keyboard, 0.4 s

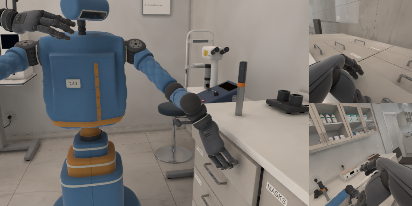R -281 9 822, 77 45 45, 59 -25 -77, 96, tips 17 -13 122, 29 106 124, 6 107 125, -18 107 121. L 241 418 795, 67 65 35, -3 -45 89, 53, tips 17 -12 123, 27 -81 125, 6 -82 125, -16 -82 121. Camera 498, 0 28 96, 100 0 0

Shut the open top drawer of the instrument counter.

L> d10 w2 ring 0 1 0
